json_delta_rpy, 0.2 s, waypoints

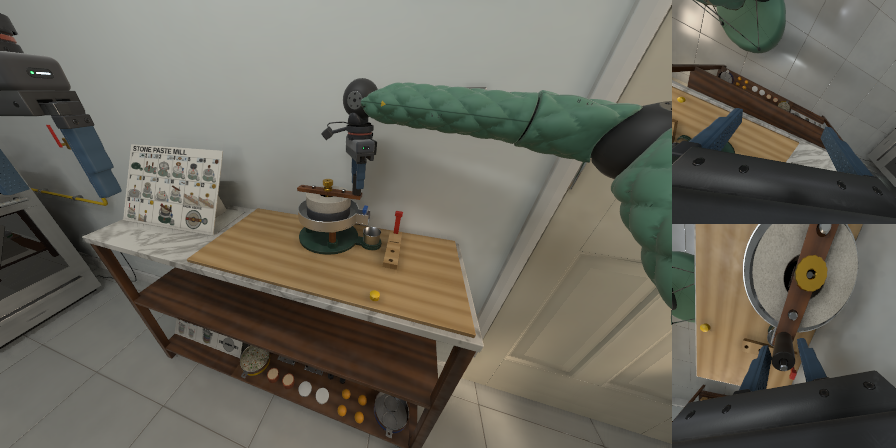R 772 -15 221, 0 -1 -100, 96 27 0, 37. L 376 347 354, 0 0 -100, 0 100 0, 110. Camera 150 9 447, 86 5 -51, 6 -100 0

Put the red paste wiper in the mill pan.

{"right": {"position": {"x": 0.3, "y": -0.1, "z": 9.4}, "rotation": {"roll": 0.1, "pitch": 0.0, "yaw": 0.0}}, "left": {"position": {"x": 0.1, "y": 0.1, "z": 0.0}, "rotation": {"roll": 0.1, "pitch": -0.1, "yaw": 0.0}}}
